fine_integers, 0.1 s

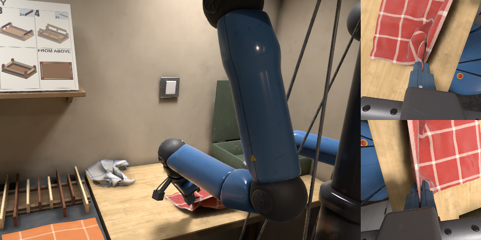R 295 -62 59, 27 21 -94, 96 0 28, 6. L 305 147 69, 28 -44 -85, -96 -15 -24, 2. Base. Camera -424 577 549, 85 -45 -26, -45 -89 5
29527,-6231,5877,21263,21819,5351,630,30467,14705,6949,21410,-19434,7949,198,0,0,0

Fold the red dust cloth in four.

31338,-6838,6979,21196,22164,4320,0,32380,14119,8352,22380,-17990,6989,2,4,9,0
